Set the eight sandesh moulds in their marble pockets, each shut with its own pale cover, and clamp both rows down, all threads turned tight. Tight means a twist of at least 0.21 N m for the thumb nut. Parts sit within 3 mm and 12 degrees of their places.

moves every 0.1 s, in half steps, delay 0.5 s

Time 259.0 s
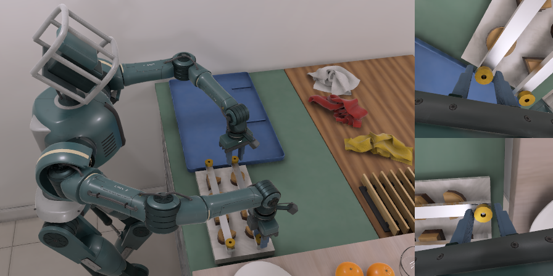C543 R545795445500600500562500422037e477725415 L529796529500600500432501426037e483732587

R500502500500386502500 L500500500500386500500
R500500500500386500500 L500500500502386500500
R500500500500386500500e498498500 L500500500502386500500
R500500500500386500500 L500500500500386500500
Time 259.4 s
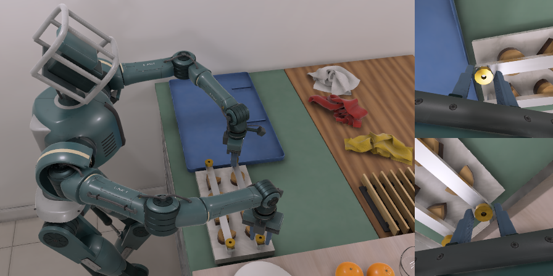C543 R545795445501600500599500484037e477727414 L529796529500600500500500400037e483731587

R500498500500388500500 L500500500500388500500
R500500500498386500500 L500500500500386500500
R500500500498412500500 L500500500500412500500
R500500500500456500500 L500500500500456500500
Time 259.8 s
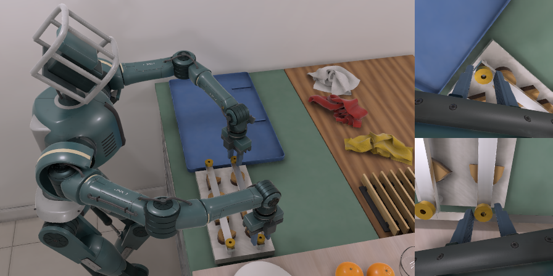C543 R545796445500600501577499564037e477728414 L529796529500600500575500434037e483731587

R500500500
hold
hold
R500500500500500500479 L500500500500500500479
